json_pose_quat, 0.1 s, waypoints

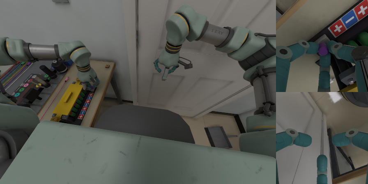R 447 -77 139, 1 -1 -100, -43 90 -1, 36, tips 0 -26 132, 23 12 132, -22 13 132. L 374 349 36, -10 16 -98, -99 11 11, 9, tips 0 16 147, 12 -7 143, -9 1 142. Base. Camera 92 11 518, 51 7 -86, 14 -99 0
{"right": {"position": [0.447, -0.077, 0.139], "rotation": [0.002, -0.222, 0.975, -0.004], "gripper": 0.036, "thumb": [0.000, -0.026, 0.132], "index": [0.023, 0.012, 0.132], "middle": [-0.022, 0.013, 0.132]}, "left": {"position": [0.374, 0.349, 0.036], "rotation": [0.018, -0.660, 0.746, 0.093], "gripper": 0.009, "thumb": [0.000, 0.016, 0.147], "index": [0.012, -0.007, 0.143], "middle": [-0.009, 0.001, 0.142]}, "base": [0.000, 0.000, 0.000]}

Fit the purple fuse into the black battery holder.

{"right": {"position": [0.447, -0.078, 0.139], "index": [0.022, 0.012, 0.132], "middle": [-0.022, 0.015, 0.132]}, "left": {"position": [0.373, 0.350, 0.034], "rotation": [0.017, -0.663, 0.743, 0.090], "gripper": 0.014, "thumb": [0.000, 0.018, 0.146], "index": [0.013, -0.007, 0.143], "middle": [-0.010, -0.001, 0.142]}}
